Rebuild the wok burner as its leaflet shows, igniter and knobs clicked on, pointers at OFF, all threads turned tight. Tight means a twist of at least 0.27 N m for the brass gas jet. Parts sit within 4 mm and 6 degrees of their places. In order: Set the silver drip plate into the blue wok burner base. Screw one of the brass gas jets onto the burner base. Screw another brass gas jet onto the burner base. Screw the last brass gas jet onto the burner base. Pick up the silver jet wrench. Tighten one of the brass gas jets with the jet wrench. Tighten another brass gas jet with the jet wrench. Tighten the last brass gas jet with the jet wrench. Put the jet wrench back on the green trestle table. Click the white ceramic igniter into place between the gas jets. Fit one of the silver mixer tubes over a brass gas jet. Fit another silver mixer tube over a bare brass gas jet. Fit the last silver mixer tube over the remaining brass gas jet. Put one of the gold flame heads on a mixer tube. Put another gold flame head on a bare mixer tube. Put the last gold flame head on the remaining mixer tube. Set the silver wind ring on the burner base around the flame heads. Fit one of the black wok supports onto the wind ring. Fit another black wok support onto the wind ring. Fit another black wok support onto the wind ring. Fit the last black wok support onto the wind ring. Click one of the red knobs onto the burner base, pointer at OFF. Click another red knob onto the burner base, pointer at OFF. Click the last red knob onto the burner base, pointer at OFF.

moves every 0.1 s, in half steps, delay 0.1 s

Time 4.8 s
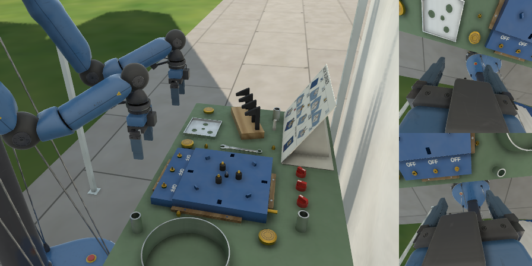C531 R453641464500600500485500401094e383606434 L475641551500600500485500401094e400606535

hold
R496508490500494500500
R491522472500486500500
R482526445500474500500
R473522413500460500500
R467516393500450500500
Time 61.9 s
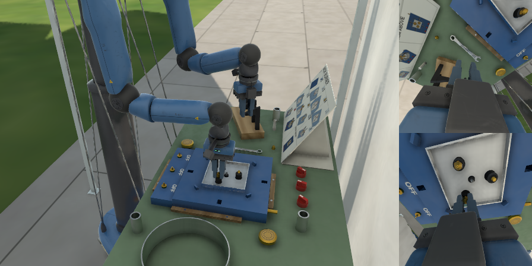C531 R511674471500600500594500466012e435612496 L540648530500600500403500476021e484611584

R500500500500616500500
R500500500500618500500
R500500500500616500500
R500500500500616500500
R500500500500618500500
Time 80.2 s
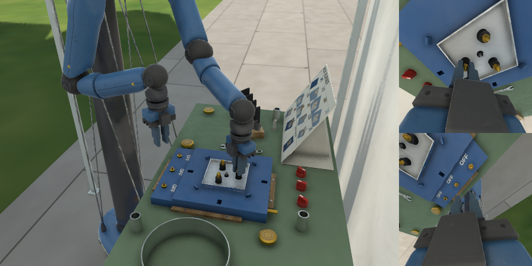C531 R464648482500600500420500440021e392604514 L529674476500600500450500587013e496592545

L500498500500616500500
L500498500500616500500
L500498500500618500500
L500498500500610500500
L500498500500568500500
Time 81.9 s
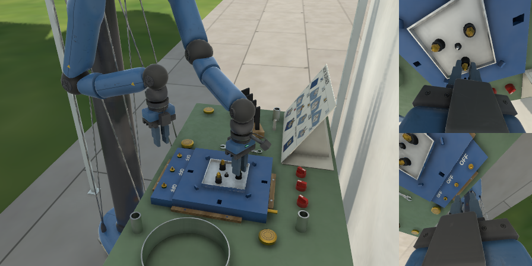C531 R464648482500600500420500440021e392604514 L529674476500600500567500574020e496592545

L500500500500384500500
L500500500500382500500
L500500500500382500500
L500498500500384500500
L500498500500382500500
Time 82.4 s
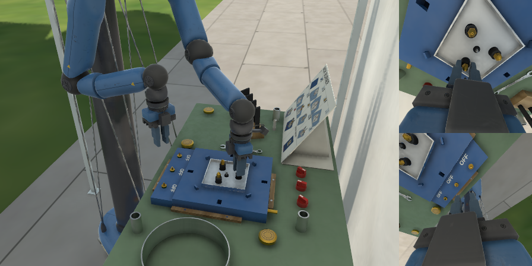C531 R464648482500600500420500440021e392604514 L529674476500600500454500589020e496592545

L501500502500382500500
L501500502500384500500
L500500500500384500500
L500500500500382500500
L500498500500382500500
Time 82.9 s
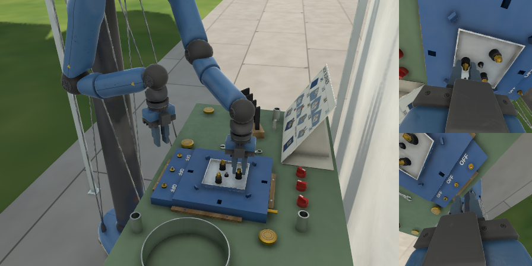C531 R464648482500600500420500440021e392604514 L529674476500600500400500497020e496592545

L500498500500384500500
L500500500500384500500
L498500501498384501500
L500500500498384501500
L500500500500384500500
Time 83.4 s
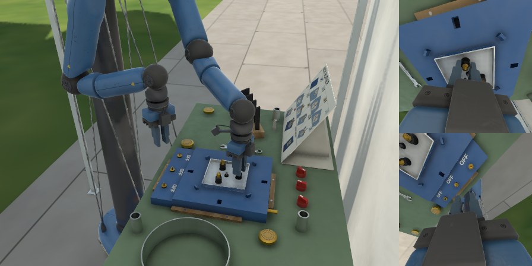C531 R464648482500600500420500440021e392604514 L529674476500600500450500413020e496592545

L500498500500382500500
L500498500500382500500
L500500500500382500500
L500500500500384500500
L498500501500384500500
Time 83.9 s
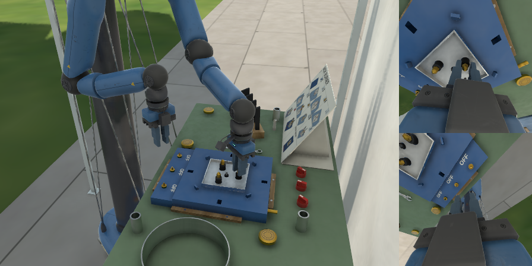C531 R464648482500600500420500440021e392604514 L529674476500600500566500425020e496592545

L500500500500384500500
L500500500500384500500
L500498500500392500479
L500498500500432500500
hold
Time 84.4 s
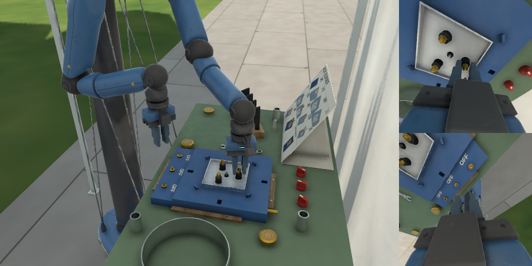C531 R464648482500600500420500440021e392604514 L529674476500600500598500518020e496592545

hold
hold
hold
L500500500499508498500
L500500500499550498500
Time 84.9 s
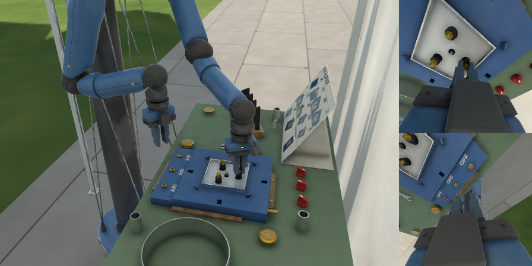C531 R464648482500600500420500440021e392604514 L529674476500600500598500522012e496592545

L500500500500594500500
L500500500500612500500
L501500502500616500500
L501500502500618500500
L501500502500618500500
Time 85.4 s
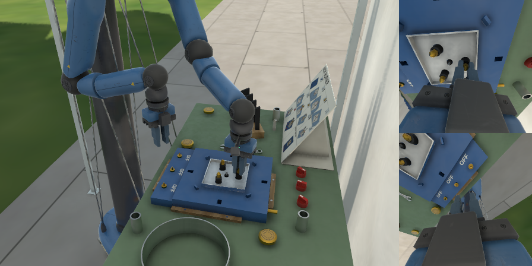C531 R464648482500600500420500440021e392604514 L529674476500600500576500435012e496592545

L500500500500616500500
L500500500500616500500
L500500500500618500500
L500500500500618500500
L500500500500616500500
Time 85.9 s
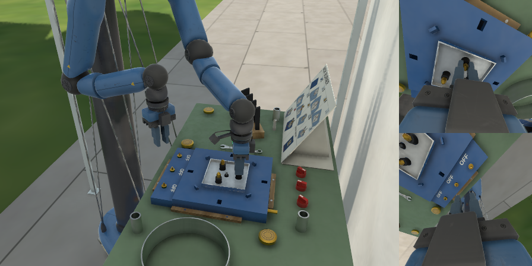C531 R464648482500600500420500440021e392604514 L529674476500600500485500401012e496592545

L500500500500616500500
L500500500500618500500
L500500500500618500500
L500500500500616500500
L500500500500618500500
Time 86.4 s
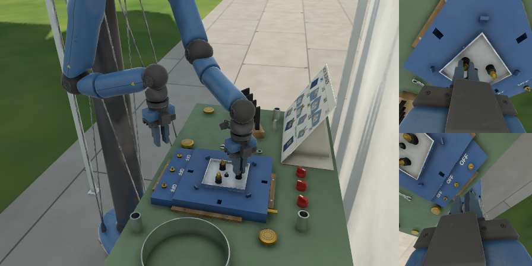C531 R464648482500600500420500440021e392604514 L529674476500600500402500482012e496592545

L500500500500618500500
L500500500500616500500
L500500500500616500500
L500500500500616500500
L500500500500616500500
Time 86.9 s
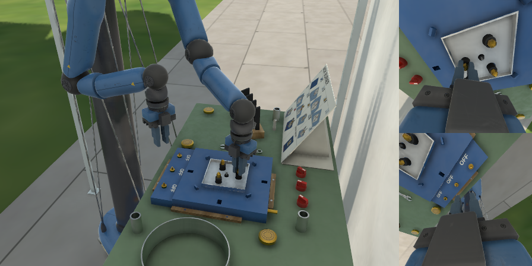C531 R464648482500600500420500440021e392604514 L529674476500600500432500574012e496592545

L500500500500618500500
L500500500500618500500
L500500500500616500500
L500500500498618501500
L500500500498610501500
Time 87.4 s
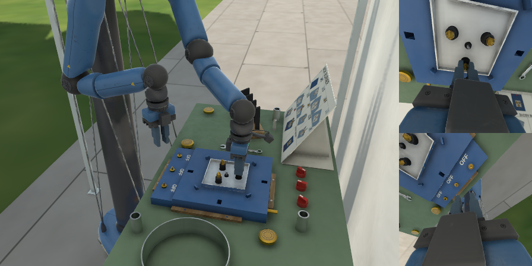C531 R464648482500600500420500440021e392604514 L529674476500600500547500588012e496592545

L500500500500566500500
L500500500500522500500
hold
hold
L500500500500500500510
L500500500500500500509
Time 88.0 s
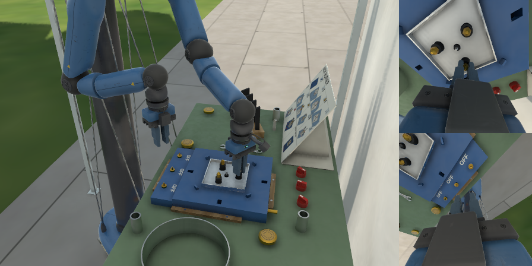C531 R464648482500600500420500440021e392604514 L529674476500600500579500561012e496592545

hold
hold
hold
hold
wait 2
L501480502
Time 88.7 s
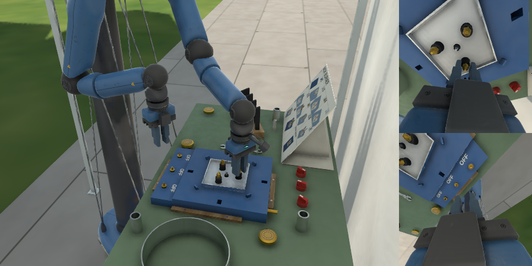C531 R464648482500600500420500440021e392604514 L529674476500600500579500561021e496592545

R502500501500496500511 L504460507500496500500
R516506510500478500500 L518454524500484500500
R531512520500456500500 L532456544500472500500
R551518530500432500500 L551458566501458502500
R569522540500414500500 L564462581501446502500
